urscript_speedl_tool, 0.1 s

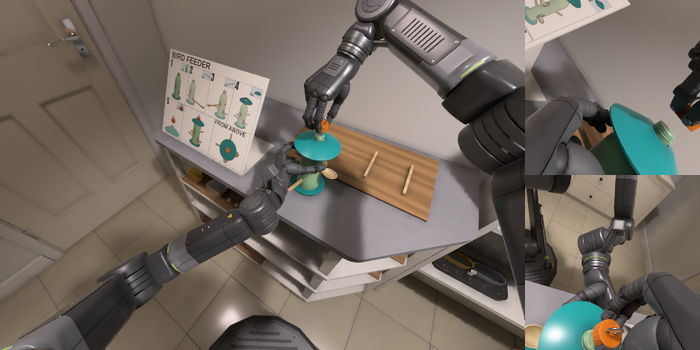R 140 280 405, 0 100 0, -82 0 -57, 23, tips 15 27 124, 23 65 125, 6 65 125, -10 42 56, -22 42 51. L 126 378 399, 91 5 41, 41 0 -91, 85, tips 15 3 125, 23 -97 126, 7 -97 126, -10 -40 66, -21 -39 60. Base. Camera 506, 0 75 66, 100 0 0

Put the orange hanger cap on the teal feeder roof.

speedl(in_tool([0.000, 0.000, 0.000, 0.00, 0.00, 0.00]), a=5) # right
rq_move(232) # right
set_thumb([0.000, 0.000, 0.000]) # right
set_index([0.000, 0.000, 0.000]) # right
set_middle([0.000, 0.000, 0.000]) # right
set_ring([0.000, 0.000, 0.000]) # right
set_little([0.000, 0.000, 0.000]) # right
speedl(in_tool([-0.004, 0.003, 0.013, 0.00, 0.00, 0.00]), a=5) # left
rq_move(28) # left
set_thumb([0.000, 0.000, 0.000]) # left
set_index([0.000, 0.000, 0.000]) # left
set_middle([0.000, 0.000, 0.000]) # left
set_ring([0.000, 0.000, 0.000]) # left
set_little([0.000, 0.000, 0.000]) # left
set_base([0.000, 0.000, 0.00])
